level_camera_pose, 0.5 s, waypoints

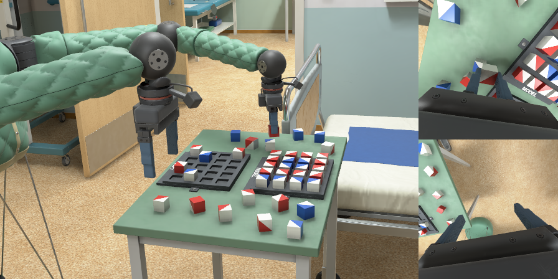R -117 425 1046, 0 100 0, -31 0 -95, 110. L 174 611 1726, 1 100 0, 2 0 -100, 31. Camera 695, -2 35 94, 100 5 0
R471606512500600500469500405110 L543653682501600500502500400031

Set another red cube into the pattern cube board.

L511653672500600500474500404021
